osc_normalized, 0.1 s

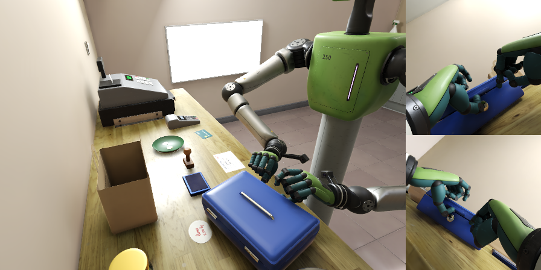R 562 109 57, 78 44 -45, 39 22 89, 0, tips 21 45 81, 17 53 126, 6 44 75, -10 41 66, -22 38 60. L 579 176 83, 83 -44 -34, -30 17 -94, 25, tips 20 -19 106, 16 -74 108, 6 -44 74, -10 -40 66, -22 -39 60. Camera 959 479 513, -43 -77 -48, -86 51 -5

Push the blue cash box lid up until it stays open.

[0.000, 0.000, 0.000, 0.000, 0.000, 0.000, 1.00, 0.000, 0.000, 0.000, 0.000, 0.000, 0.000, 0.000, 0.000, 0.000, 0.000, 0.000, 0.000, 0.000, 0.000, 0.000, 0.000, 0.000, 0.000, 0.000, 0.000, 0.000, 0.58, 0.000, 0.000, 0.000, 0.000, 0.000, 0.000, 0.000, 0.000, 0.000, 0.000, 0.000, 0.000, 0.000, 0.000, 0.000]
